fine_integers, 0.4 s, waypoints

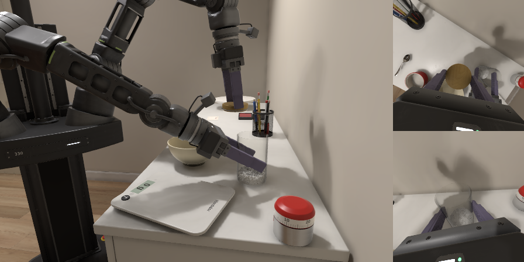R 598 404 57, 43 75 -50, 87 -50 0, 71. L 480 448 180, 6 12 -99, 89 -46 0, 70. Camera 975 -8 282, -81 53 -27, 56 83 -4
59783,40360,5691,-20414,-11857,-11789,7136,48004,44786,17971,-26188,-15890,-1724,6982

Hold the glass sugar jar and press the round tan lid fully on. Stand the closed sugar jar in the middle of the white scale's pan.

59802,40371,5667,-20419,-11862,-11790,6168,56623,40898,17938,-25917,-16202,-1842,6003
